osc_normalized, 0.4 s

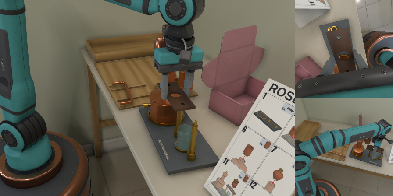R 549 -397 182, 0 0 -100, -100 -4 0, 51. Camera 324 -1004 531, 21 84 -49, 97 -23 2

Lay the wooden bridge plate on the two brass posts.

[0.078, -0.057, -0.073, -0.005, -0.007, -0.011, 0.25]
